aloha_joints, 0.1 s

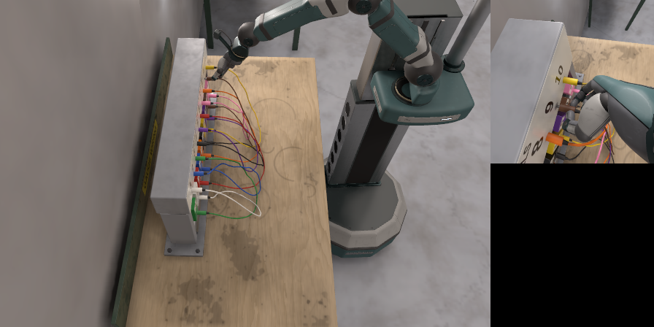R joints 100 40 85 29 110, -36 -680 258, 46 -63 -62, -75 10 -66, 2, tips 17 34 107, 18 56 109, 6 45 63. Torso joints 703. Base. Camera 1010 -610 1340, -54 2 -84, 4 100 0
[1.750, 0.690, 1.478, 0.507, 1.915, 0.02, 0.017, 0.034, 0.107, 0.018, 0.056, 0.109, 0.006, 0.045, 0.063, 0.703, 0.000, 0.000, 0.000]

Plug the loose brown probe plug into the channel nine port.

[1.746, 0.682, 1.516, 0.423, 1.981, 0.00, 0.021, 0.057, 0.092, 0.023, 0.034, 0.092, 0.006, 0.045, 0.063, 0.703, 0.000, 0.000, 0.000]
